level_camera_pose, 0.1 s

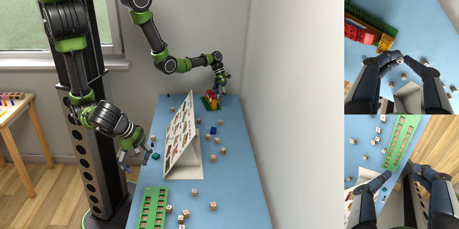R -150 655 730, 1 100 0, -90 1 -43, 43, tips 0 -31 145, 12 30 147, -12 30 147. L 266 825 1538, -3 100 2, 53 4 -85, 5, tips 0 11 145, 12 -10 146, -12 -11 146. Base. Camera 1693, -2 53 85, 100 3 0
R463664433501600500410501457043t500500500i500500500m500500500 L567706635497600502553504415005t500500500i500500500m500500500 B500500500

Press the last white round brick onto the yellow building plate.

R463664433501600500410501457044i500501500m500501500 L568709644497600503562504422000t500495498i500504498m500504499
